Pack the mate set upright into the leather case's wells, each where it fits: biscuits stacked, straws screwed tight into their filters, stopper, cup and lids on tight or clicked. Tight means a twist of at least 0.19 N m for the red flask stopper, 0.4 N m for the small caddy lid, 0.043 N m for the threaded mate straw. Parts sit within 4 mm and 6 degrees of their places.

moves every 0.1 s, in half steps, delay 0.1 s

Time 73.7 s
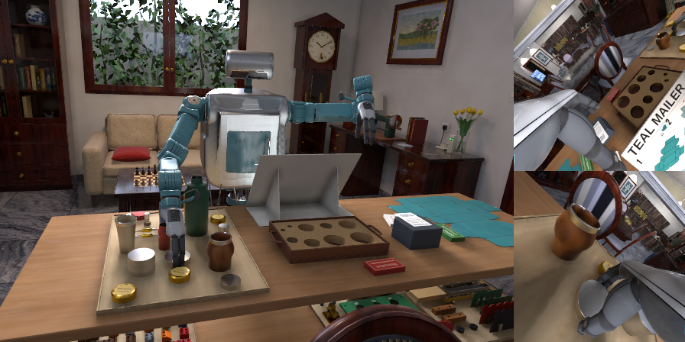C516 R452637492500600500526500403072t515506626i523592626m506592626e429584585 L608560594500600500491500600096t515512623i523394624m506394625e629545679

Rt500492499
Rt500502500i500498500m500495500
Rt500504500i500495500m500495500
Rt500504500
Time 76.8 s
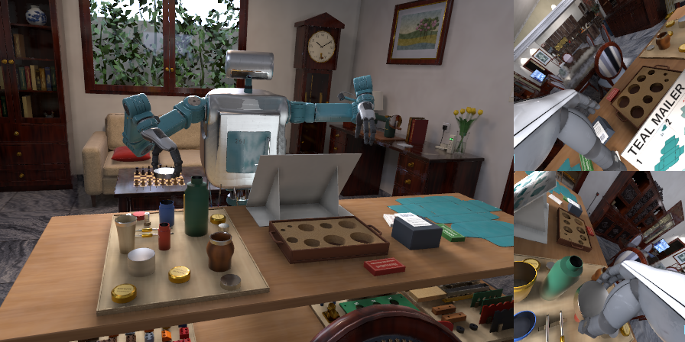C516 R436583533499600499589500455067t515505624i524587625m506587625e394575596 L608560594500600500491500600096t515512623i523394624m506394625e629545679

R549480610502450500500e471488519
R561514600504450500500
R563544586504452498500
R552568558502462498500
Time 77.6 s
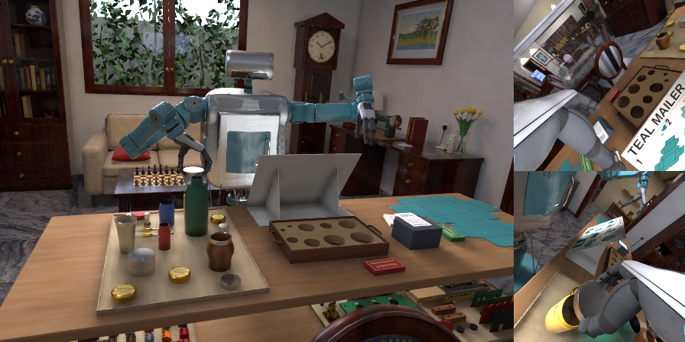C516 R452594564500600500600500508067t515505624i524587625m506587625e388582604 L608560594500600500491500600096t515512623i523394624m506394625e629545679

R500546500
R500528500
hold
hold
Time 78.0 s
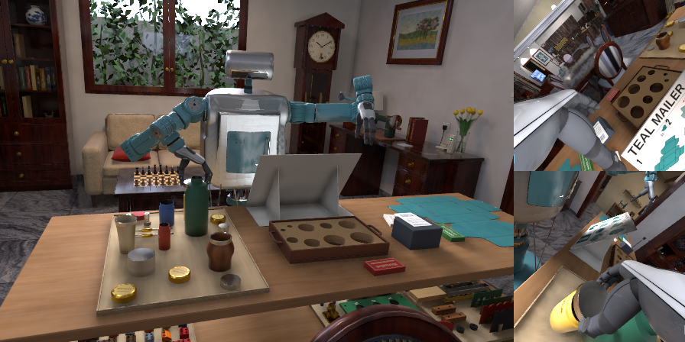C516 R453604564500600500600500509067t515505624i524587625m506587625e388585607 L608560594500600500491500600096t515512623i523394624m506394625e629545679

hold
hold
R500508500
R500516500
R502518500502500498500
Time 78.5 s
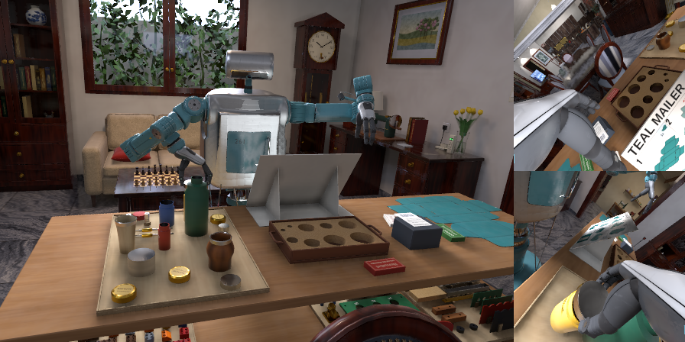C516 R453605564500600500600500509067t515505624i524587625m506587625e387585607 L608560594500600500491500600096t515512623i523394624m506394625e629545679

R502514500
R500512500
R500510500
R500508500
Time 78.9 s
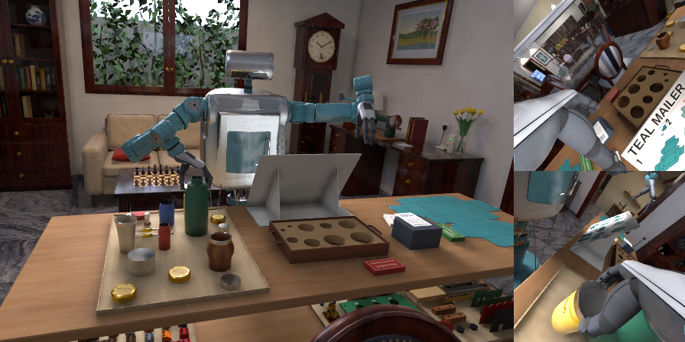C516 R453608564501600501600499509067t515505624i524587625m506587625e388587608 L608560594500600500491500600096t515512623i523394624m506394625e629545679

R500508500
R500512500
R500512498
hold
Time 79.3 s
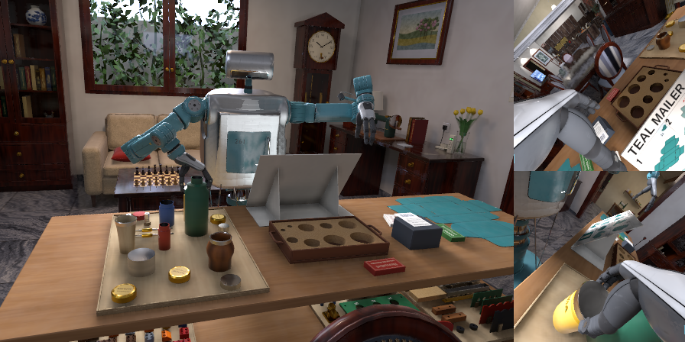C516 R453610564500600501600499509067t515505624i524587625m506587625e387587609 L608560594500600500491500600096t515512623i523394624m506394625e629545679

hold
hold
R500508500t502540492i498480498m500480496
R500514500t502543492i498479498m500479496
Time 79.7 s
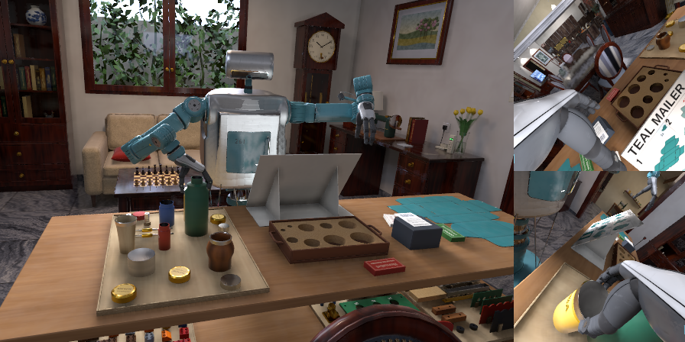C516 R453611564501600501600499509067t515505624i524587625m506587625e388587609 L608560594500600500491500600096t515512623i523394624m506394625e629545679

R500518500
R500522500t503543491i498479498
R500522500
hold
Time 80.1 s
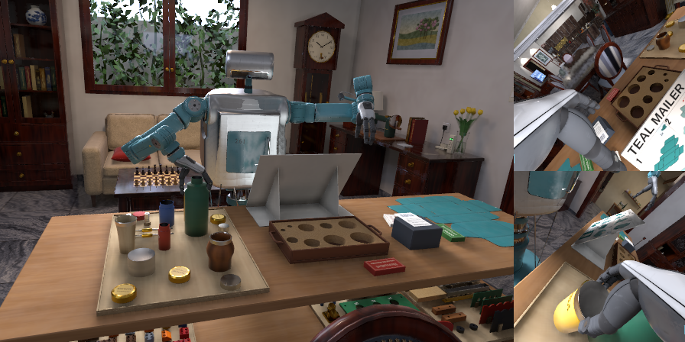C516 R453612564501600500600499509066t515505624i524587625m506587625e387588610 L608560594500600500491500600096t515512623i523394624m506394625e629545679

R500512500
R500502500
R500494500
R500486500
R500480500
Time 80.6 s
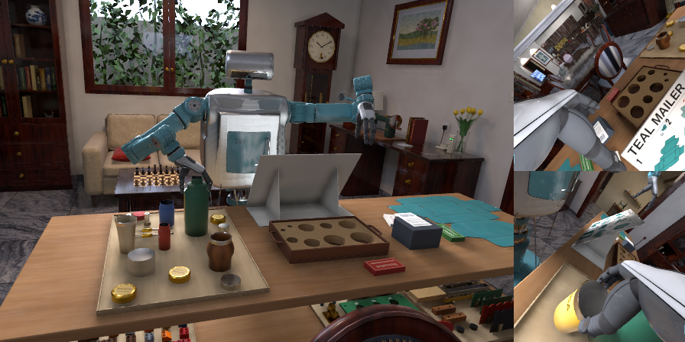C516 R453611564501600501600499509066t515506624i524587625m506587625e388588609 L608560594500600500491500600096t515512623i523394624m506394625e629545679

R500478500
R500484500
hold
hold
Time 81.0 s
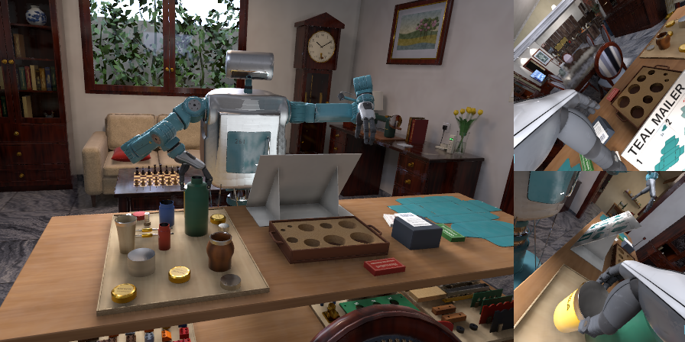C516 R453608564501600501600499509066t515506624i524587625m506587625e388587608 L608560594500600500491500600096t515512623i523394624m506394625e629545679

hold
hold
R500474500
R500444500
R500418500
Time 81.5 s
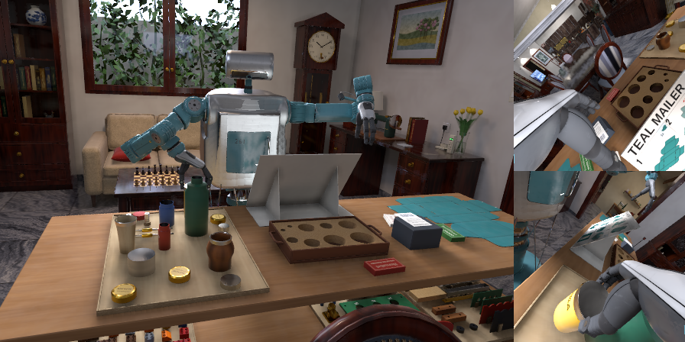C516 R453606564501600501600499509066t515506624i524587625m506587625e388586608 L608560594500600500491500600096t515512623i523394624m506394625e629545679

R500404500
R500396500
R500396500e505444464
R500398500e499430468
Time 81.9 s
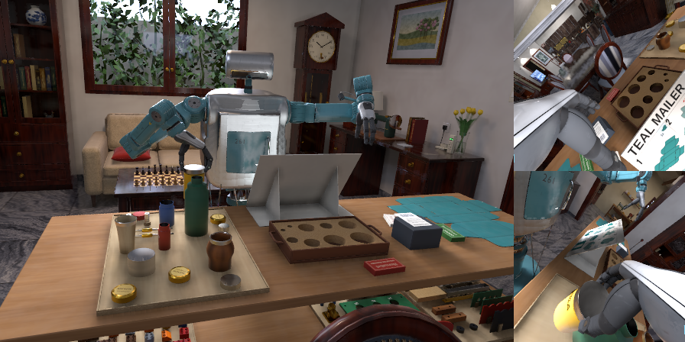C516 R453587564501600501600499509066t515506624i524587625m506587625e390579601 L608560594500600500491500600096t515512623i523394624m506394625e629545679

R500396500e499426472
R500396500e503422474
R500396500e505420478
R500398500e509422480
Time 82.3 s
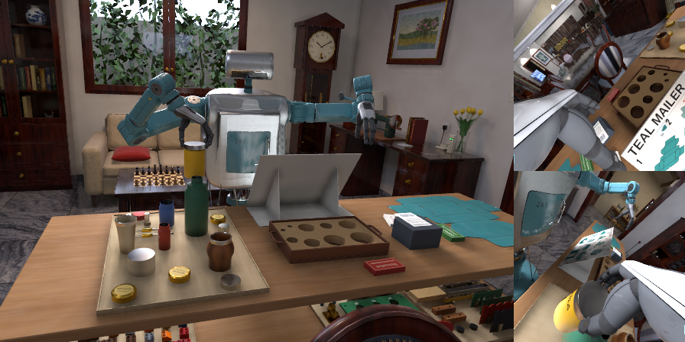C516 R453565564500600501600499509066t515506624i524587625m506587625e390563594 L608560594500600500491500600096t515512623i523394624m506394625e629545679

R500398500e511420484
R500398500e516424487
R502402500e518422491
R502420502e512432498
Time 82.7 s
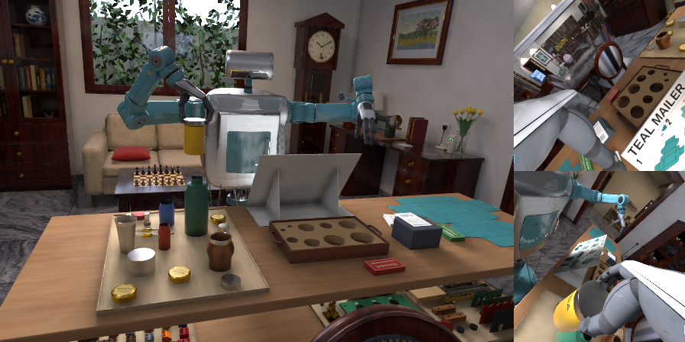C516 R453544564501600501600499509066t515506624i524587625m506587625e393547591 L608560594500600500491500600096t515512623i523394624m506394625e629545679

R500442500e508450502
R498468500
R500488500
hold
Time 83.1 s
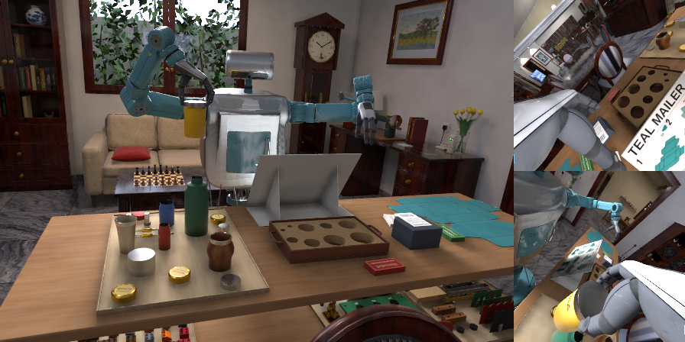C516 R453532564501600501600499509066t515506624i524587625m506587625e395536590 L608560594500600500491500600096t515512623i523394624m506394625e629545679

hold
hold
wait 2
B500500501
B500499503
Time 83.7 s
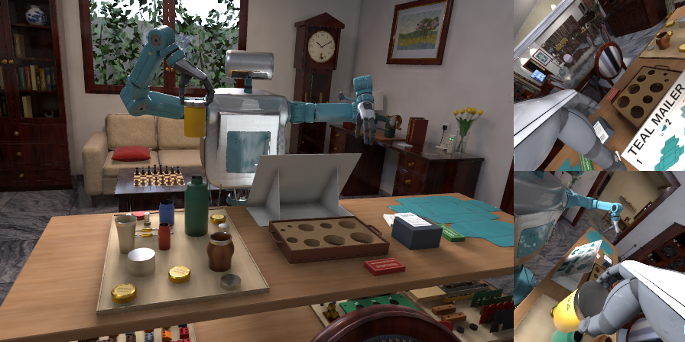C516 R453532564501600501600499509066t515506624i524587625m506587625e395536590 L608560594500600500491500600096t515512623i523394624m506394625e629545679

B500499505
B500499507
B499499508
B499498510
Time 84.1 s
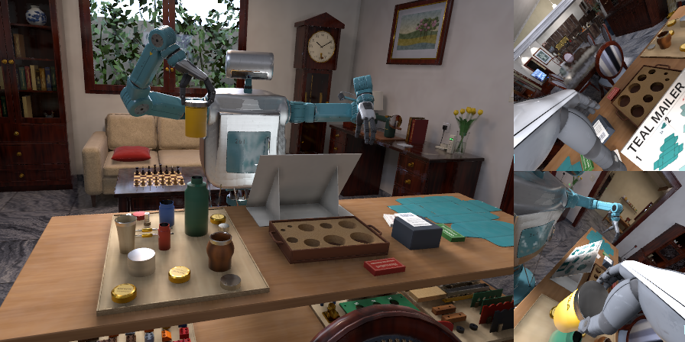C516 R454532563501600501599499511066t515506624i524587625m506587625e396536589 L609560596500600500489500599096t515512623i523394624m506394625e629545681

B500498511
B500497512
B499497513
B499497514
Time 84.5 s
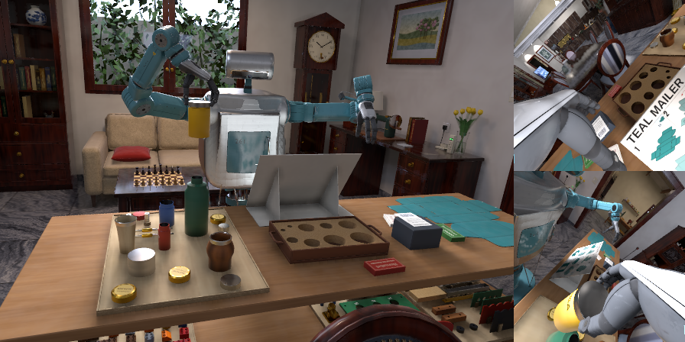C516 R457532562501600501599499514066t515506624i524587625m506587625e398536586 L611560599500600500486500599096t515512623i523394624m506394625e628545685

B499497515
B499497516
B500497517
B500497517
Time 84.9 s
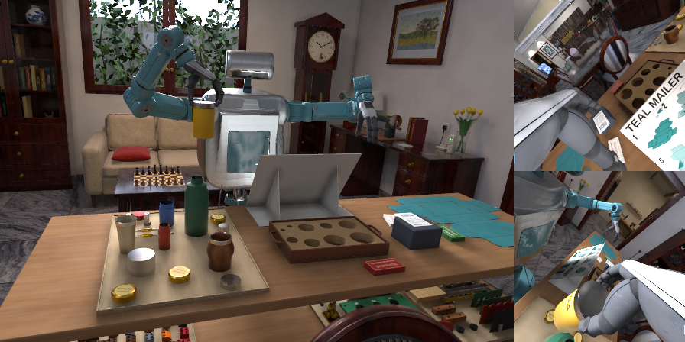C516 R461532561501600501598499518066t515506624i524587625m506587625e401536582 L613560605500600500482500598096t515512623i523394624m506394625e626545691

B499497517
B499497517
B499496518
B499496517
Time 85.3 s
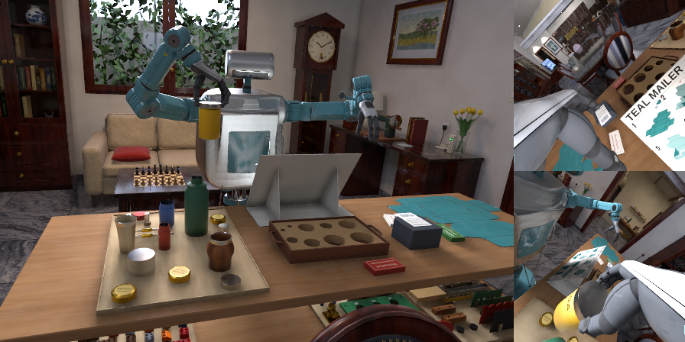C516 R467532559500600501597499523066t515506624i524587625m506587625e406536577 L616560612500600500477500597096t515512623i523394624m506394625e624545698

B499497517
B500497516
B500497516
B499497515
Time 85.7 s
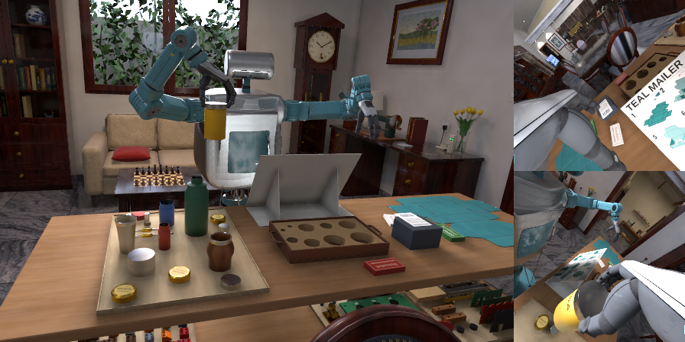C516 R472532558500600501596499529066t515506624i524587625m506587625e410536573 L618560618500600500472500596096t515512623i523394624m506394625e622545705

B499497513
B499498512
B500498511
B500498510
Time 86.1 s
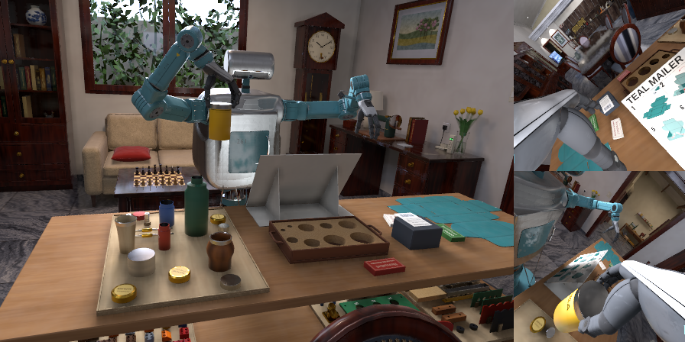C516 R476532557500600501594499533066t515506624i524587625m506587625e414536569 L619560624500600500467500594096t515512623i523394624m506394625e619545712

B500498509
B499499507
B500499506
B500499504
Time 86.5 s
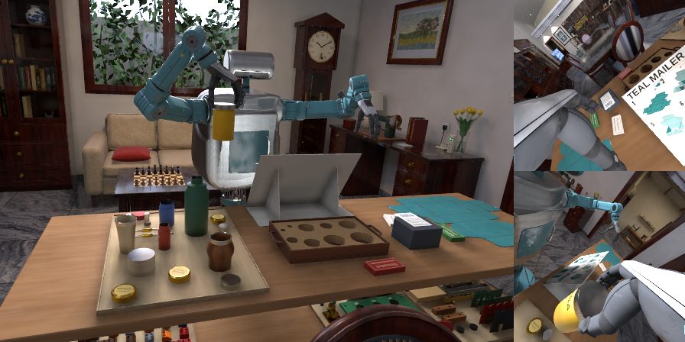C516 R478532557500600501594499535066t515506624i524587625m506587625e416536567 L620560627500600500465500594096t515512623i523394624m506394625e618545714

hold
B500500501
hold
B500499503
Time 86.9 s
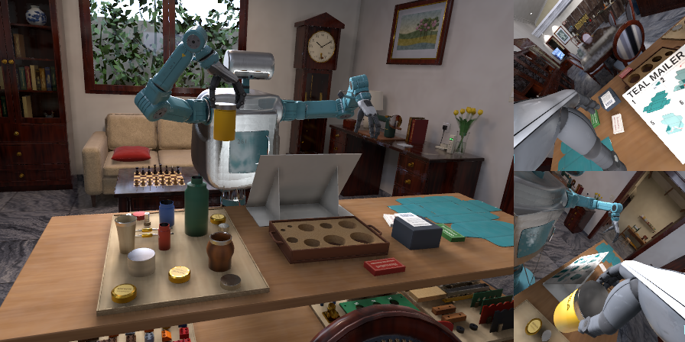C516 R479532557500600501593499536066t515506624i524587625m506587625e416536566 L620560628500600500464500593096t515512623i523394624m506394625e617545715

B499499505
B499499507
B500499508
B500498509
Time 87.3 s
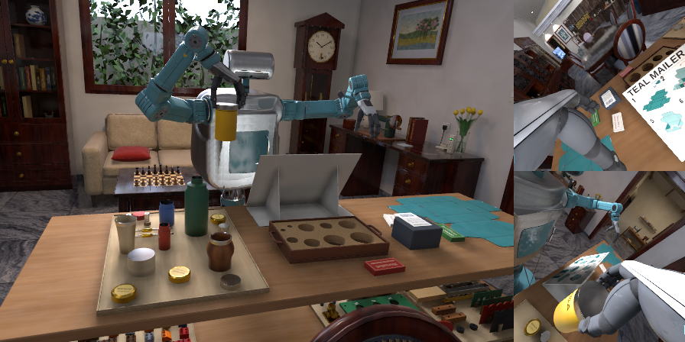C516 R480532557500600501593499537066t515506624i524587625m506587625e418536566 L621560630500600500463500593096t515512623i523394624m506394625e617545717

B500498510
B499497512
B499497513
B499497514
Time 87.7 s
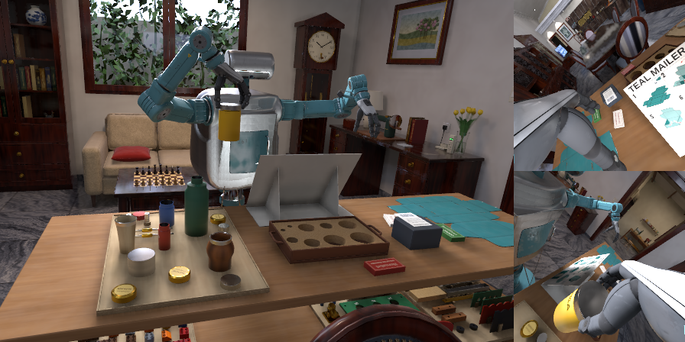C516 R484532556500600501592499540066t515506624i524587625m506587625e420536563 L621560634500600500460500592096t515512623i523394624m506394625e615545721

B500497515
B500497516
B499497517
B499497517
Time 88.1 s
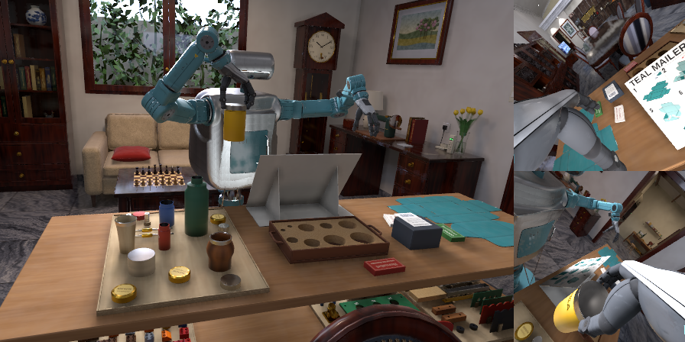C516 R488532556500600501590499544066t515506624i524587625m506587625e425536560 L622560639500600500456500590096t515512623i523394624m506394625e611545726

B499497517
B499497517
B499497518
B500496518
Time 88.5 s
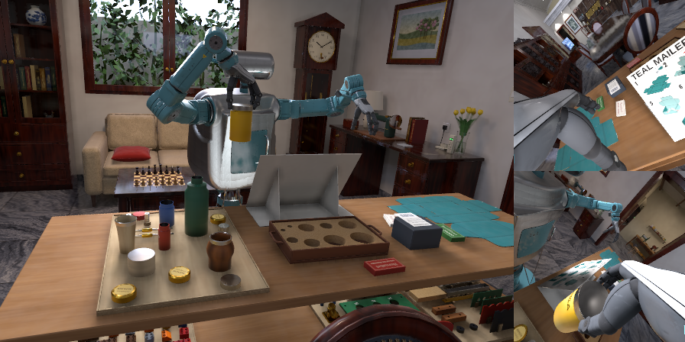C516 R493532556500600501587499549066t515506624i524587625m506587625e430536557 L623560647500600500451500587096t515512623i523394624m506394625e608545732

B500496517
B499497516
B499497515
B499497514
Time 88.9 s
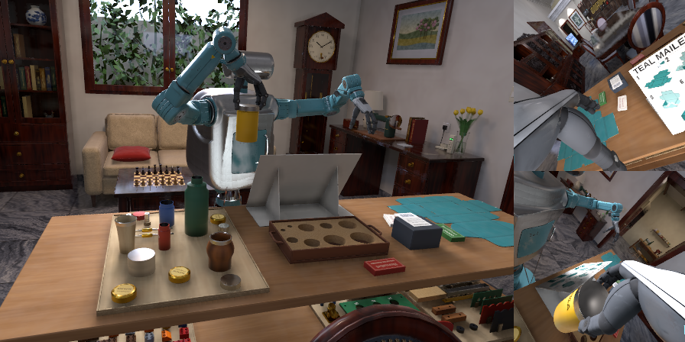C516 R499532556500600501585499553066t515506624i524587625m506587625e435536553 L623560653500600500447500585096t515512623i523394624m506394625e603545738

B500497514
B500498513
B499498511
R499498502 B499498509
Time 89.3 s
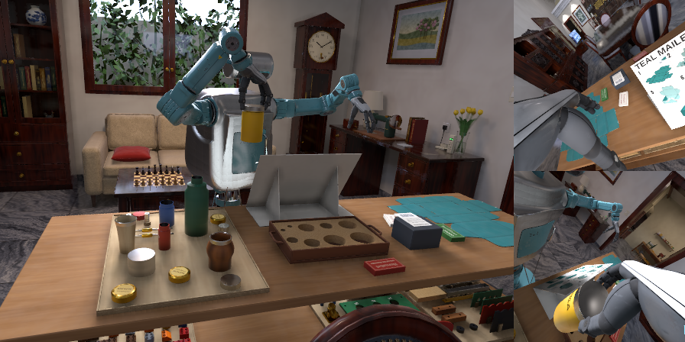C516 R503532556500600501582499557066t515506624i524587625m506587625e440536551 L623560659500600500443500582096t515512623i523394624m506394625e599545744

B500498508
B500499507
B500499506
hold
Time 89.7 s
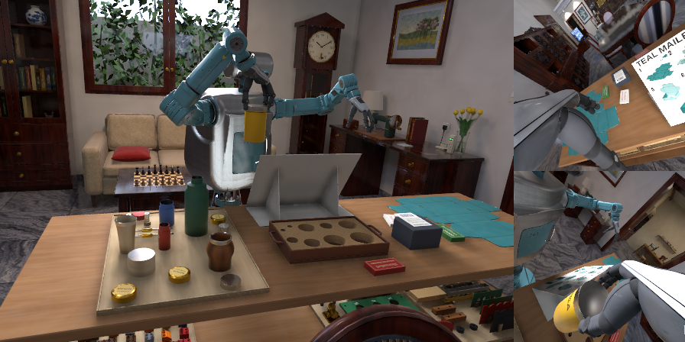C516 R505532557500600501581499559066t515506624i524587625m506587625e442536550 L623560662500600500441500581096t515512623i523394624m506394625e598545746

B500500502
B499499506
B499496519
B499493536
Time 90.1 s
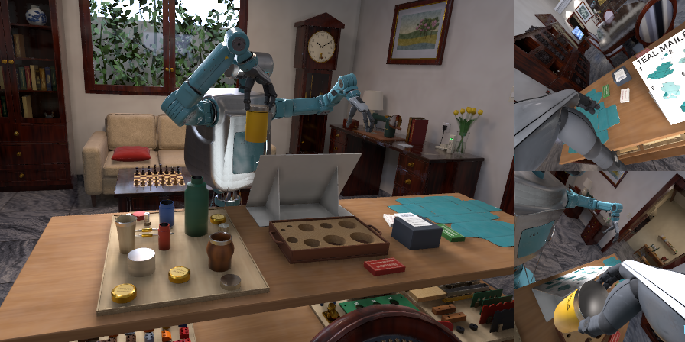C516 R506532557500600501580499560066t515506624i524587625m506587625e443536549 L623560664500600500440500580096t515512623i523394624m506394625e596545747

B498490549
B498490551
B498492542
B499495524
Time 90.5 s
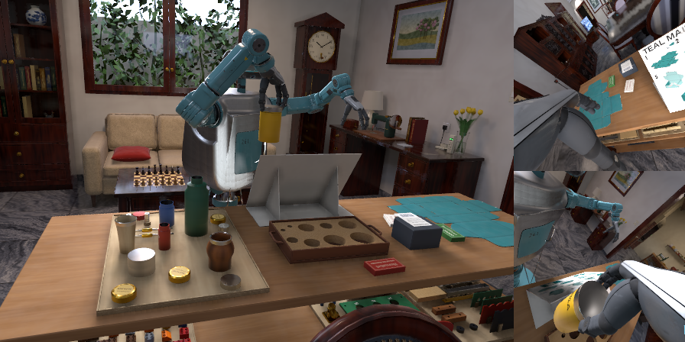C516 R519532560500600501572499570066t515506624i524587625m506587625e458536544 L621560681500600500430500572096t515512623i523394624m506394625e584545760

hold
hold
hold
hold
